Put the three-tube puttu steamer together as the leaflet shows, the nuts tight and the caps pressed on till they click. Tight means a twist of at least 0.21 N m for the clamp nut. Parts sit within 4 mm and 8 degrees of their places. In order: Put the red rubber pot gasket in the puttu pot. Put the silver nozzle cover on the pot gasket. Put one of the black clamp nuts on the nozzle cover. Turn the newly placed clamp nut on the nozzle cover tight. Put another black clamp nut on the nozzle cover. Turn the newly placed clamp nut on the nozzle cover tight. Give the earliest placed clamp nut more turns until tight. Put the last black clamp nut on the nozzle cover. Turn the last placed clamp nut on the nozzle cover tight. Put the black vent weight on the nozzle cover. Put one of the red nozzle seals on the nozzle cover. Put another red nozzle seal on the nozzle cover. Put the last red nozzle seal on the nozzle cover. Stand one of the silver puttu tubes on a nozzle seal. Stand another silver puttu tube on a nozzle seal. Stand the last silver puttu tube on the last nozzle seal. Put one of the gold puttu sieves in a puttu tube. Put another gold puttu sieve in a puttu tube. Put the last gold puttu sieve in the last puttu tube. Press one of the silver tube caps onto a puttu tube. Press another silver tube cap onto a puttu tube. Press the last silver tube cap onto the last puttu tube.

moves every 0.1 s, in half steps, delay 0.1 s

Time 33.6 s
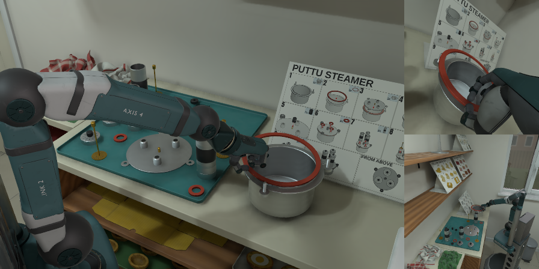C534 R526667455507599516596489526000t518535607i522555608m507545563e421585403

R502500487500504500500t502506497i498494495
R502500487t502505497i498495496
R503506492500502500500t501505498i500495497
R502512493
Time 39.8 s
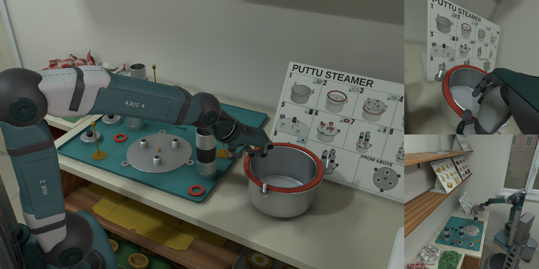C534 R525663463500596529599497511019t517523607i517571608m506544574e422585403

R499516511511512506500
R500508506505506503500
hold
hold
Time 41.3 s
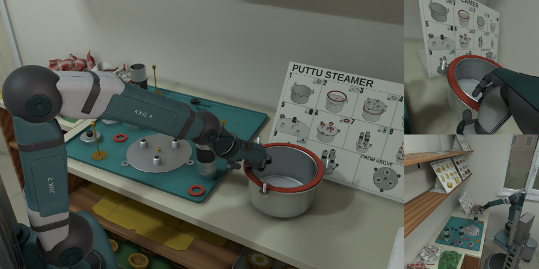C534 R524673465499594535600500504019t517523607i517571608m507543573e427585405

Rt500504500i500495500
Rt500502500i501495500
Ri501495500
Rt500502500i501495500
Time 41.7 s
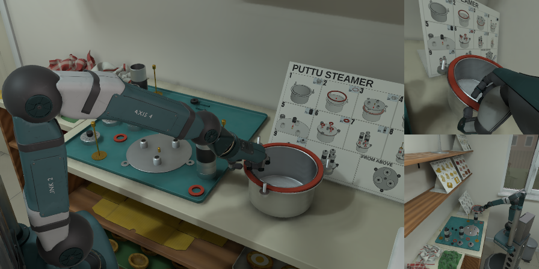C534 R525673465499594535600500504012t518528607i517565608m507543573e427585405

Rt500503500i500500499
Rt500504500
Rt500504500
Rt500500499i500497499
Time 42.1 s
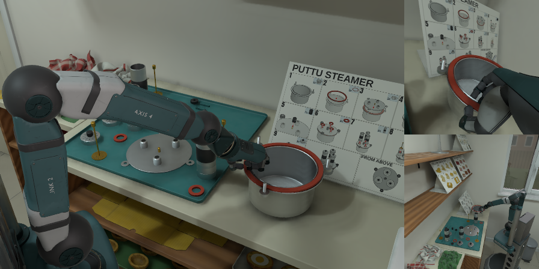C534 R525673465499594535600500504007t517531607i518563607m507543573e427585405

Rt501504497i501493498m500500498
Rt501508495i502490496m500500497
Rt501509495i502490495m500500497
R500500494494496500500t500509496i501490495m500500497
R504500486489492499500m500500497
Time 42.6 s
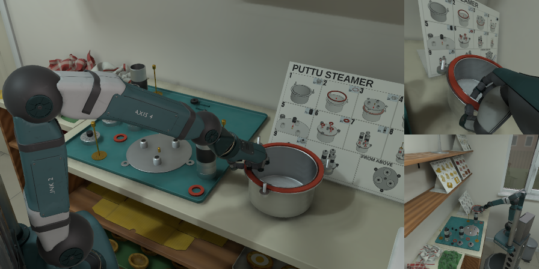C534 R525673465499594535600500504005t518532605i519561607m507544571e427585405

R506500479486490499500m500500497
R507500475486490499500i502490496m500500497
R509502476487490498500
R510502478487488498500m500500497
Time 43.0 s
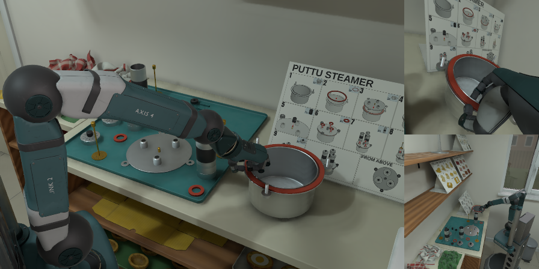C534 R525673461497596527599500511005t520532606i518560607m507544567e427585406

R510502481486488499500
R511502479486488499500
R511502479487488498500t498510495m500501498
R511502479487488498500
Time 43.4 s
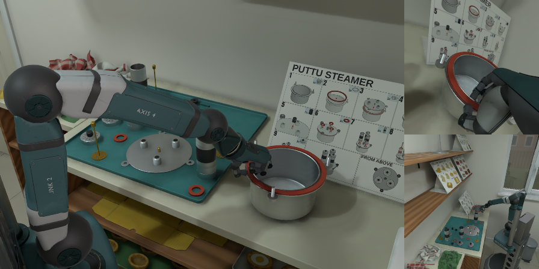C534 R526673457497598517598500519005t520532606i519560608m507544564e428585406

R511502479487488498500
R511502479487488498500
R511502479487488498500
R511504479488488495500
